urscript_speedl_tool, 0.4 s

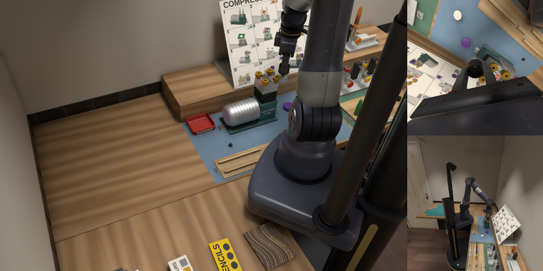R 271 765 1094, 0 100 0, -28 0 -96, 35. Base. Camera 964, 0 71 71, 100 -1 0

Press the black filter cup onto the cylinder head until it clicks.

speedl(in_tool([-0.001, 0.000, 0.020, 0.00, 0.00, 0.00]), a=5)
rq_move(255)
set_base([0.000, 0.000, 0.000])
